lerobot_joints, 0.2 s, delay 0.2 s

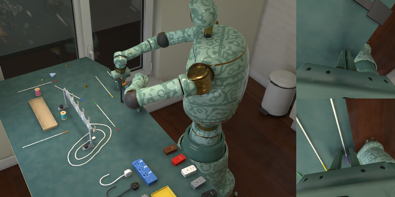R joints 71 15 -79 61 -143 96 62, 566 -115 12, 1 0 -100, -71 -71 -1, 24. L joints 80 22 -106 104 -137 86 -148, 393 65 12, 0 0 -100, -50 -86 0, 5. Torso joints 316. Base. Camera 2 1526 1359, 18 -75 -64, -97 -25 3
{"right_j1.pos": 71.1, "right_j2.pos": 15.5, "right_j3.pos": -79.5, "right_j4.pos": 61.1, "right_j5.pos": -143.2, "right_j6.pos": 95.6, "right_j7.pos": 61.7, "right_grip.pos": 22, "left_j1.pos": 80.2, "left_j2.pos": 22.4, "left_j3.pos": -106.0, "left_j4.pos": 103.6, "left_j5.pos": -137.4, "left_j6.pos": 86.4, "left_j7.pos": -148.3, "left_grip.pos": 5, "t1.pos": 316.3, "forward.pos": 0.0, "left.pos": 0.0, "turn_left.pos": 0.0}

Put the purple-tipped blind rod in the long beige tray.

{"right_j1.pos": 70.9, "right_j2.pos": 15.2, "right_j3.pos": -79.4, "right_j4.pos": 60.4, "right_j5.pos": -143.1, "right_j6.pos": 95.2, "right_j7.pos": 61.4, "right_grip.pos": 0, "left_j1.pos": 80.1, "left_j2.pos": 22.4, "left_j3.pos": -106.0, "left_j4.pos": 103.5, "left_j5.pos": -137.3, "left_j6.pos": 86.3, "left_j7.pos": -148.5, "left_grip.pos": 0, "t1.pos": 316.0, "forward.pos": 0.1, "left.pos": -0.2, "turn_left.pos": 0.0}
